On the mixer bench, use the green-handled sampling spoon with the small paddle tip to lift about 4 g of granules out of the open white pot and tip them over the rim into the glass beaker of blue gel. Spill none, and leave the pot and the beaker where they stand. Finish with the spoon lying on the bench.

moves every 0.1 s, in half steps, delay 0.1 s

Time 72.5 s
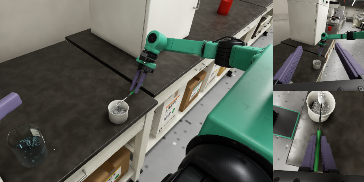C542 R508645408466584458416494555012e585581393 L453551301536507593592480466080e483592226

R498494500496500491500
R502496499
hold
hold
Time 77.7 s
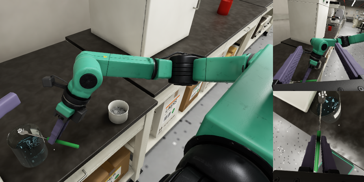C542 R449626331456585471529544585012e544586370 L452551301536507593592480466080e483592226

R503492503468502496500
R503494503476500498500
R504494501488500499500
R504494501498500500500
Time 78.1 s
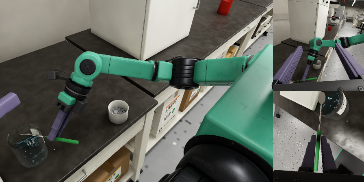C542 R449625332459578454531560574012e545588369 L452551301536507593592480466080e483592226

R511490507510496500500
R519486515518490502500
R532488530520482501500
R543494544518474500500
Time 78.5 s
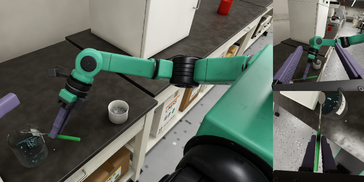C542 R451623334460582458526554580012e546586372 L452551301536507593592480466080e483592226

R554496559516470502500
R560500566514466501500
R561500569515464499500
R557498568515464499500
